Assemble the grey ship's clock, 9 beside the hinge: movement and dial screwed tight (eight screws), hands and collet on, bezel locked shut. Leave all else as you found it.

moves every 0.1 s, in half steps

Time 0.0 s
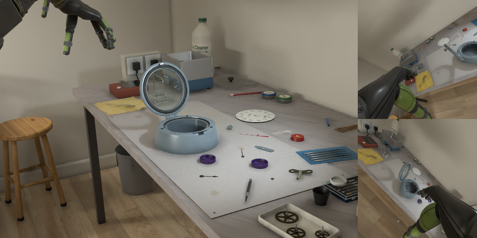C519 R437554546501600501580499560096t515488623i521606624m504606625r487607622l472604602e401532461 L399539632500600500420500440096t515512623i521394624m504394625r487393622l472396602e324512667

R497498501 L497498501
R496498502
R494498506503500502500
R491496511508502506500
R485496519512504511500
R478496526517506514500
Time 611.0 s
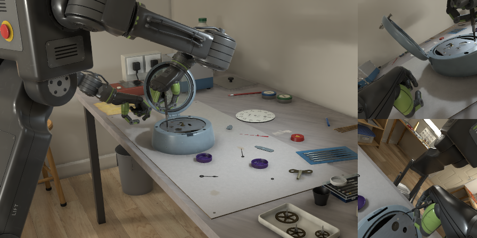C519 R486611575491600500417492445000t517536606i519553608m506545563r490543555l478542550e521556520 L463636621536593492412531464003t517466607i518440607m506457574r490460566l479461559e357565633

R504496498502604501500
R504496498502606501500
R503496499500606500500e512488395
R503496499500604500500
R501496498500598500500
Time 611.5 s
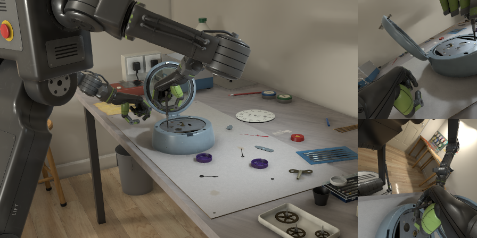C519 R487611576495600508408493538000t517536606i519553608m506545563r490543555l478542550e525554493 L463635620536593492412531464003t517466607i518440607m506457574r490460566l479461559e357565633

R499498497502588501500
R499498497503580499500
R499496497500578500500e482522452
R497496498500578500500e464556457
R497500498500584500500e447582464
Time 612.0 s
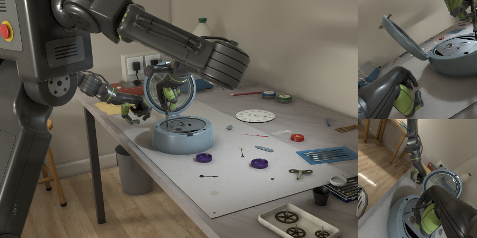C519 R487611575502600509461493592000t517536606i519553608m506545563r490543555l478542550e521558478 L463636620536593492412531464003t517466607i518440607m506457574r490460566l479461559e358565633

R501498498501590498500
R504498498501598498500e435594507
R503498499501604498500
R499498497498584499500
R499496497498542499500
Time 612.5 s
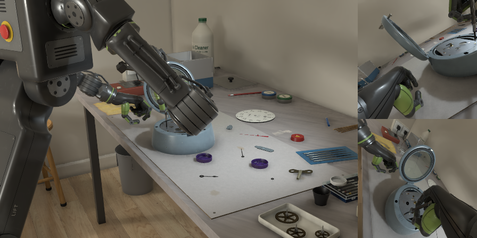C519 R488611575508600506543491590000t517536606i519553608m506545563r490543555l478542550e504581481 L463636620536593492412531464003t517466607i518440607m506457574r490460566l479461559e358565634

hold
hold
hold
hold
hold
hold
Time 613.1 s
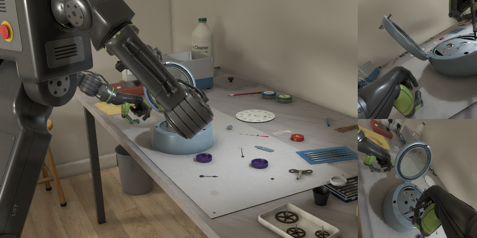C519 R488611575508600505547492588000t517536606i519553608m506545563r490543555l478542550e502583482 L463636621536593492412531464003t517466607i518440607m506457574r490460566l479461559e358565634

hold
R498498499
hold
hold
R500504500500498500500
R500510500500494500500
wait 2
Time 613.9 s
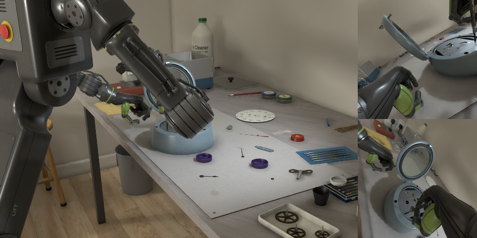C519 R489612575508600505545492589000t517536606i519553608m506545563r490543555l478542550e503582481 L463636621536593492412531464003t517466607i518440607m506457574r490460566l479461559e358565634

hold
hold
R500498500
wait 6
R499500497
R498502496500502500500
R498502496500508500500
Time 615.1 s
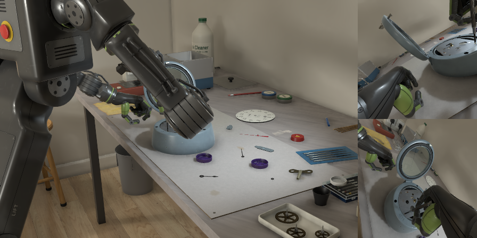C519 R489613575508600505546492588000t517536606i519553608m506545563r490543555l478542550e503582481 L463636621536593492412531464003t517466607i518440607m506457574r490460566l479461559e358565634

R498502499500518500500
R498502499500530500500
R497502498500542500500
R497502498498554499500
R497502498498556499500e451538552
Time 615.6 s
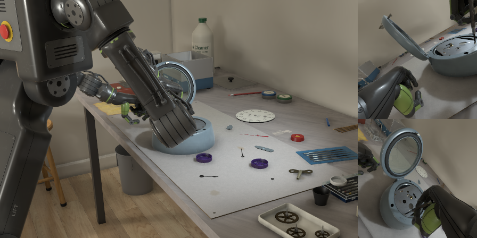C519 R489613574509600502575492566000t517536606i519553608m506545563r490543555l478542550e494590488 L463636620536593492412531464003t517466607i518440607m506457574r490460566l479461559e358565634

R497502498498538499500
hold
hold
R501502496500500500500
R499502497
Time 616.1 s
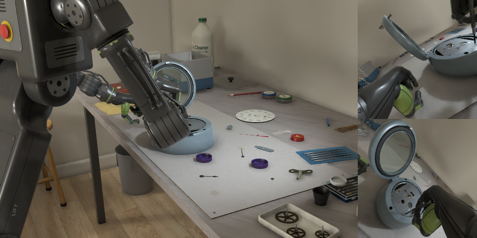C519 R489613574510600501582492557000t517536606i519553608m506545563r490543555l478542550e490593492 L463636620536593492412531464003t517466607i518440607m506457574r490460566l479461559e358565634

R497496498499500497500
R496490499501492496500
R497490501501456498500
R500492500500418500500
R501494498500400500500e595410422
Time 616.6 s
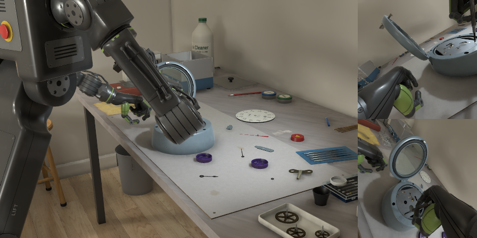C519 R488612575511599504552491585000t517536606i519553608m506545563r490543555l478542550e497588485 L463636621536593492412531464003t517466607i518440607m506457574r490460566l479461559e358565634

R501494498502396501500
R500496500502396501500
R497496501502400501500
R499494502502410504500
R501494503502418504500
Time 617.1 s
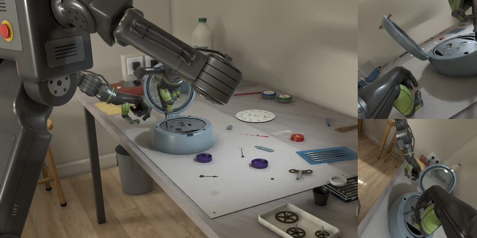C519 R488612575503599510465492593000t517536606i519553608m506545563r490543555l478542550e518562476 L463636620536593492412531464003t517466607i518440607m506457574r490460566l479461559e358565633

R501494503503422502500
R499496502502422501500
R497496501502422501500
R494496501502414501500
R494496501502404501500
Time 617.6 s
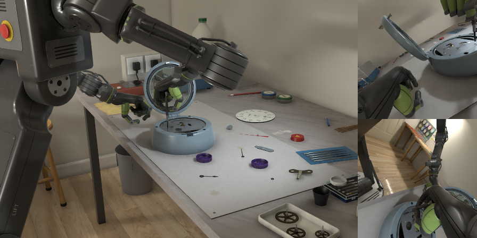C519 R487611576494599510410491543000t517536606i519553608m506545563r490543555l478542550e522558488 L463636620536593492412531464003t517466607i518440607m506457574r490460566l479461559e358565633

R493496500500396500500
R493498500500396500500e496504610
R494500498500396500500
R495500497500396500500e487486609
R497498498498422499500
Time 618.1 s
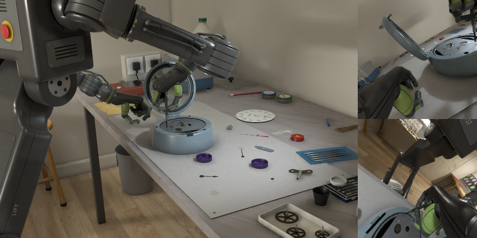C519 R486611575487599501413490451000t517536606i519553608m506545563r490543555l478542550e521559515 L463636621536593492412531464003t517466607i518440607m506457574r490460566l479461559e357565634

R498496499499464497500
hold
hold
hold
hold
hold
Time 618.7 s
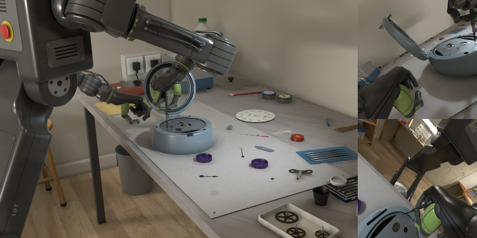C519 R486611575488599500417491445000t517536606i519553608m506545563r490543555l478542550e520558520 L463636621536593492412531464003t517466607i518440607m506457574r490460566l479461559e357565634

hold
hold
hold
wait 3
R501502496500494500500
R503506495500490500500
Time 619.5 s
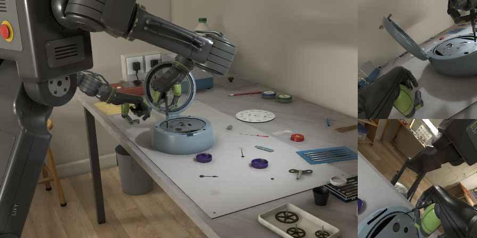C519 R486612575488599500419490442000t517536606i519553608m506545563r490543555l478542550e520558520 L463636621536593492412531464003t517466607i518440607m506457574r490460566l479461559e357565634

R502504497500492500500
hold
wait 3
R498498499t502513492i503488492
hold
hold
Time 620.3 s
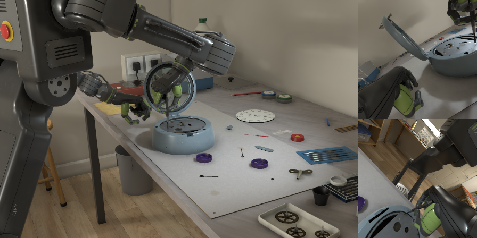C519 R486613575488599500420490440000t517536606i519553608m506545563r490543555l478542550e520558521 L463636621536593492412531464003t517466607i518440607m506457574r490460566l479461559e357565634

R498500499
R498502499500502500500
R498502499500508500500
R498502499500520500500
R499502497500548500500
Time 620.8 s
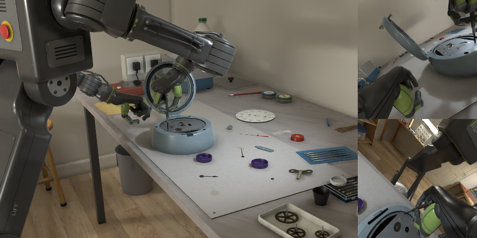C519 R486613575488599500416490446000t517536606i519553608m506545563r490543555l478542550e520559519 L463636621536593492412531464003t517466607i518440607m506457574r490460566l479461559e357565634

R501502498500574500500
R504500498500592500500
R502500497500602500500e514496396
R502500497500606500500
R504500498500606500500
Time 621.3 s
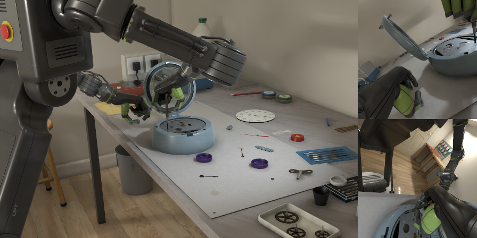C519 R487613576493599508404491526000t517536606i519553608m506545563r490543555l478542550e523559495 L463636620536593492412531464003t517466607i518440607m506457574r490460566l479461559e357565634

R502500497500598500500
R499500497502588501500
R498500499502582501500e484506444
R497500498500580500500e467540452
R498500496500582500500e450566459
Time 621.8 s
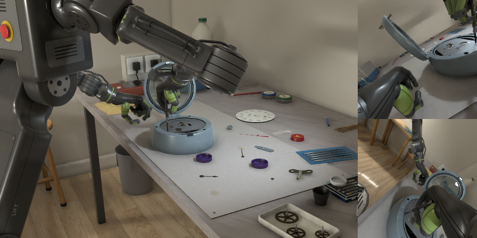C519 R488613575501599511454491588000t517536606i519553608m506545563r490543555l478542550e520560478 L463636621536593492412531464003t517466607i518440607m506457574r490460566l479461559e358565634

R498502496501586498500
R498502496501594498500
R499502497501600498500
R501502498498604499500
R498502499498608499500
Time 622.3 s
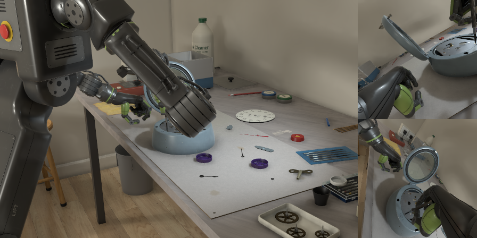C519 R488613575509599507538490592000t517536606i519553608m506545563r490543555l478542550e501583479 L463636620536593492412531464003t517466607i518440607m506457574r490460566l479461559e358565634

R497502498498608499500
R495502497498580499500
R495502497499538497500
hold
hold
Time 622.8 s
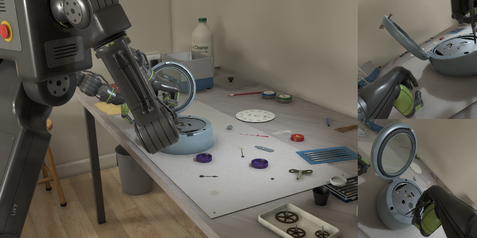C519 R488613575512599501582490557000t517536606i519553608m506545563r490543555l478542550e484596492 L463636621536593492412531464003t517466607i518440607m506457574r490460566l479461559e358565634

R501496496499500502500
R501490498498492503500
R502488501499454502500
R503492499500414500500
R501496498500396500500e604414420
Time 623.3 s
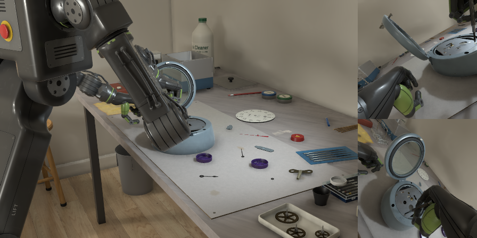C519 R488612575510599503559491580000t517536606i519553608m506545563r490543555l478542550e493590484 L463636621536593492412531464003t517466607i518440607m506457574r490460566l479461559e358565634

R499496497502392501500
R498496499501396503500
R497496501501400503500
R499494502502406501500
R499494502503414502500
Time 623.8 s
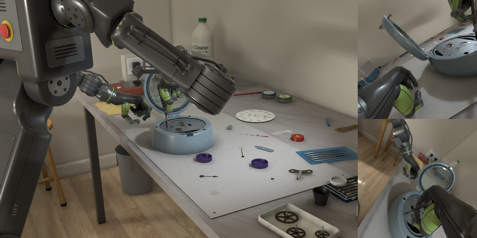C519 R488611575504600509469493595000t517536606i519553608m506545563r490543555l478542550e515566476 L463636621536593492412531464003t517466607i518440607m506457574r490460566l479461559e358565633

R499496502503418502500
R499496502502416501500
R497496501502410501500
R494496501501402503500
R493498500500396500500
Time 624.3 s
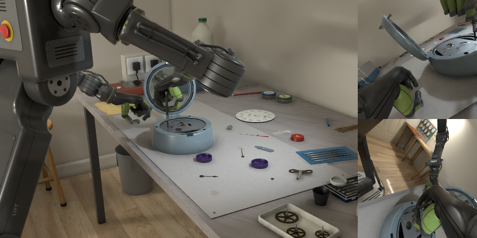C519 R487611576495599509410492542000t517536606i519553608m506545563r490543555l478542550e521562490 L463636620536593492412531464003t517466607i518440607m506457574r490460566l479461559e358565633

R493498500500392500500
R492498497500392500500e497492613
R492498497500392500500e492484613
R495498497501396498500e486480604
R498498496499428497500
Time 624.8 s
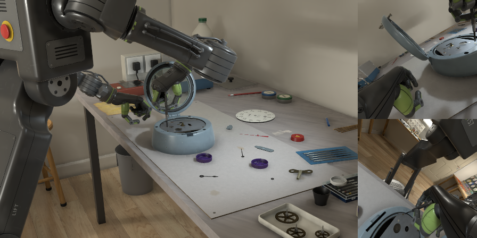C519 R486611575489599501416491447000t517536606i519553608m506545563r490543555l478542550e519561518 L463636621536593492412531464003t517466607i518440607m506457574r490460566l479461559e357565633

R499498497498470499500
hold
hold
hold
hold
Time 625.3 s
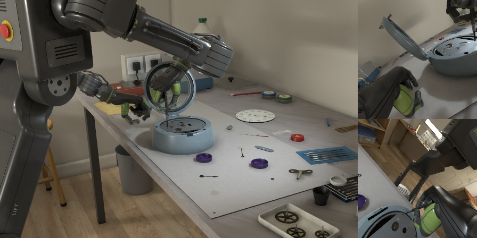C519 R486611575489599499423491436000t517536606i519553608m506545563r490543555l478542550e518560522 L463636621536593492412531464003t517466607i518440607m506457574r490460566l479461559e357565633

hold
hold
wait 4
R501504498500502500500
R501508498501504498500
hold
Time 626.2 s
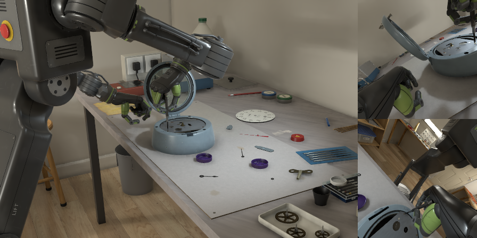C519 R486613575490600500422492438000t517536606i519553608m506545563r490543555l478542550e518560522 L463636621536593492412531464003t517466607i518440607m506457574r490460566l479461559e357565633

R499500497
R499498497
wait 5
R498500499
R498500499500502500500
R498502499500510500500
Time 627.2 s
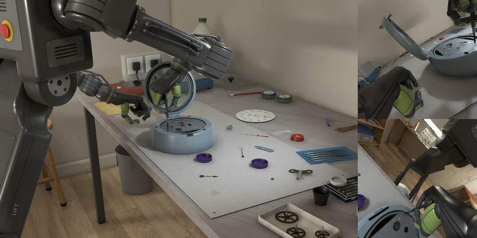C519 R486613575490600500421492439000t517536606i519553608m506545563r490543555l478542550e518561521 L463636621536593492412531464003t517466607i518440607m506457574r490460566l479461559e357565633

R499502497500520500500
R499502497500542500500t501512494i503487492e512502465
R500502500500564500500
R501500498499582502500
R503500499500592500500
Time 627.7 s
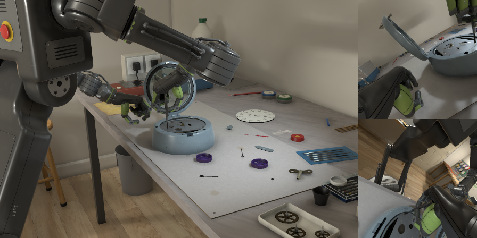C519 R486613576491600505401492488000t517536606i519553609m506545563r490543555l478542550e521561509 L463636621536593492412531464003t517466607i518440607m506457574r490460566l479461559e357565634

R503500499500596500500
R501500498502596501500e506488405
R502500497502596501500
R502500497500596500500
R499500497500594500500e484506430
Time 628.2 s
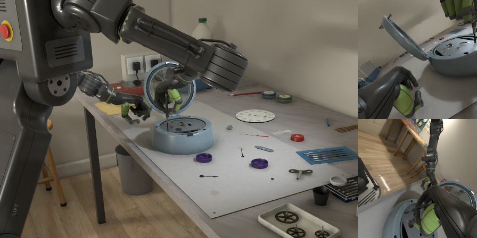C519 R488613576499600509428492569000t517536606i519553609m506545563r490543555l478542550e522559485 L463636620536593492412531464003t517466607i518440607m506457574r490460566l479461559e358565633

R497500498502590501500e462542438
R497500498502590501500e437576446
R499500497500592500500e427586466
R501500496500594500500
R501500498501596498500
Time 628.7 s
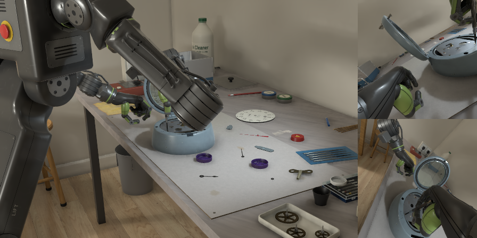C519 R488613575505599509504491600000t517536606i519553609m506545563r490543555l478542550e507575474 L463636620536593492412531464003t517466607i518440607m506457574r490460566l479461559e358565633

R499502497499598497500
R499502497498598499500
R498502496498598499500
R495502497498594499500
R495502497498564499500
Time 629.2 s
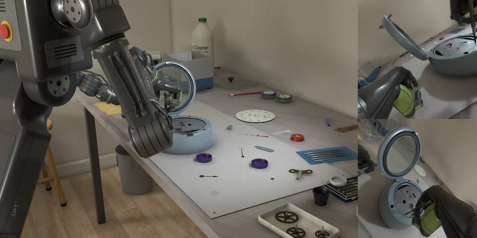C519 R488613575510600502578491562000t517536606i519553609m506545563r490543555l478542550e481597488 L463636621536593492412531464003t517466607i518440607m506457574r490460566l479461559e358565633

R497502498498526499500
hold
hold
R499496497
R499490497500494500500
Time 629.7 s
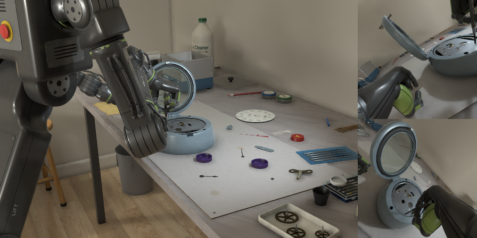C519 R488613574510599501581492558000t517536606i519553609m506545563r490543555l478542550e477598491 L463636620536593492412531464003t517466607i518440607m506457574r490460566l479461559e358565634

R500490500500456500500
R500492500500414500500e590450430
R501494498500396500500e613424421
R501494498502394501500
R498496499502394501500
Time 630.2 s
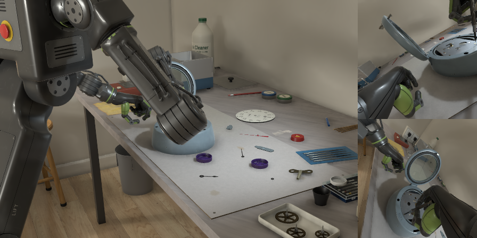C519 R488611575508599507513492599000t517536606i519553609m506545563r490543555l478542550e499584477 L463635620536593492412531464003t517466607i518440607m506457574r490460566l479461559e358565633

R497496501502396501500
R499496502501400503500
R499496502501406503500
R499496502503406502500
R497496501503404502500
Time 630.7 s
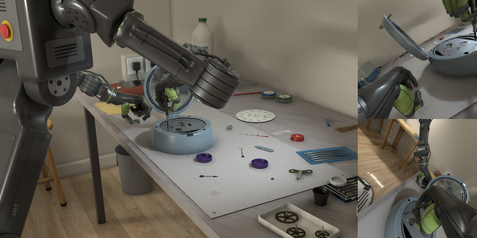C519 R488611576499599510430492571000t517536606i519553609m506545563r490543555l478542550e517566480 L463636620536593492412531464003t517466607i518440607m506457574r490460566l479461559e358565633

R494494501501400503500
R493496500499396502500
R493498500500392500500
R493500500500392500500e499494613
R492500497500392500500
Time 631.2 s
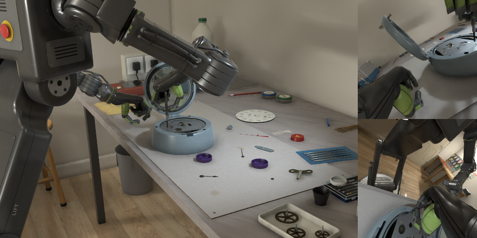C519 R486612576490599505402492481000t517536606i519553609m506545563r490543555l478542550e519566505 L463636621536593492412531464003t517466607i518440607m506457574r490460566l479461559e358565633

R495498497500392500500e490480609
R498498496498412499500e494468588
R499498497499454497500
R499498497499486497500
hold
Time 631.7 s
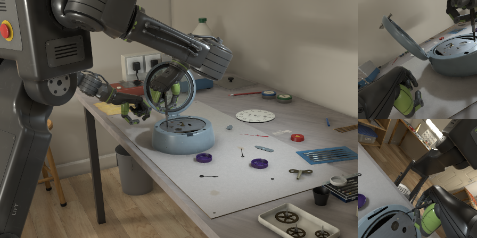C519 R486611575490599500424492436000t517536606i519553609m506545563r490543555l478542550e518561522 L463636621536593492412531464003t517466607i518440607m506457574r490460566l479461559e357565633

hold
hold
hold
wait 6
R498504496500472500500e502478526
R500506493500450500500e504460544
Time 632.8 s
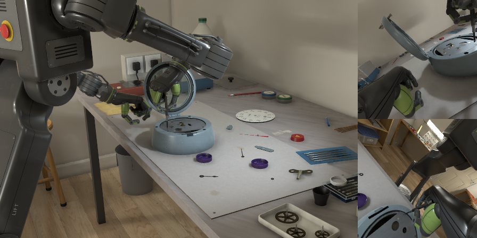C519 R485612575490599499429492430000t517536606i519553609m506545563r490543555l478542550e518560524 L463636620536593492412531464003t517466607i518440607m506457574r490460566l479461559e357565633

R501502496500464500500
R499500497500486500500
hold
hold
hold
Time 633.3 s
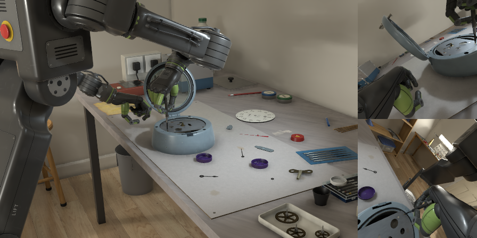C519 R486613574490599497442492419000t517536606i519553609m506545563r490543555l478542550e518556528 L463636621536593492412531464003t517466607i518440607m506457574r490460566l479461559e357565634

hold
hold
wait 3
Re503490502
R501500498500502500500e506484502
R501500498500510500500e507484500
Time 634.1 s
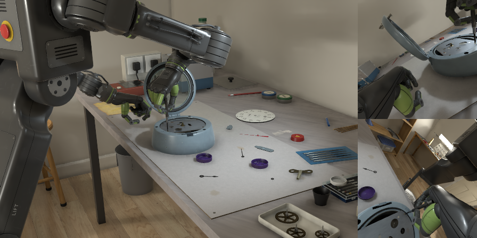C519 R486613574490599497441492419000t517536606i519553609m506545563r490543555l478542550e519555528 L463636621536593492412531464003t517466607i518440607m506457574r490460566l479461559e357565634

R498502499500522500500e508490491
R498500499500546500500
R501500498500570500500
R501500498502588501500
R502498501502598501500
